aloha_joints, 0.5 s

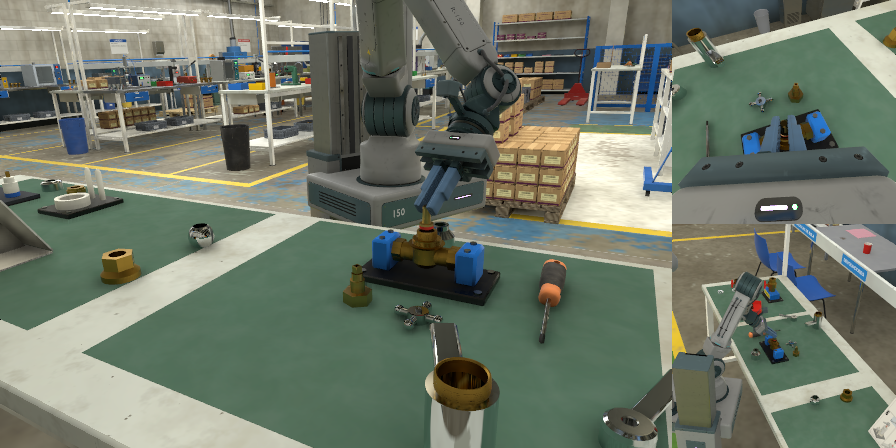R joints 55 28 49 131 -95 63 -40, 457 -251 119, 17 -74 -65, -98 -22 0, 10. Torso joints 535. Base. Camera 964 -731 325, -80 51 -32, 54 84 -4
[0.959, 0.484, 0.848, 2.283, -1.655, 1.093, -0.704, 0.09, 0.535, 0.000, 0.000, 0.000]

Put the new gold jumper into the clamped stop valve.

[0.931, 0.534, 0.819, 2.292, -1.704, 1.114, -0.647, 0.00, 0.535, 0.000, 0.000, 0.000]
